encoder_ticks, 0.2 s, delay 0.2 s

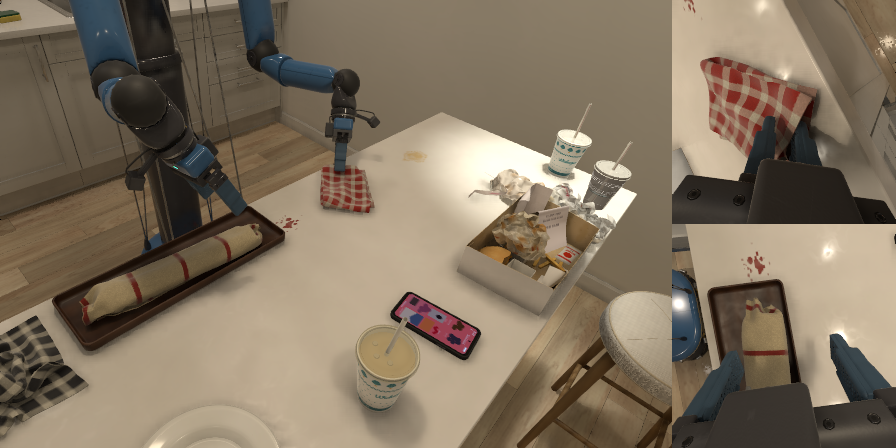R joints 17 31 83 30 -108 -99, 623 -272 1076, 19 44 -88, 98 -1 21, 94. L joints 4 4 95 28 -76 -142, 552 144 946, 40 -43 -81, -55 60 -59, 20. Torso joints 808. Base. Camera 1194 -635 1560, -49 61 -63, 73 68 9
2243,2398,2990,2386,824,927,94,2091,2097,3127,2368,1182,428,20,808,0,0,2048

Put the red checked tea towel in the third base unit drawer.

2243,2399,2989,2386,824,927,94,2088,2103,3167,2280,1071,463,20,808,0,0,2048
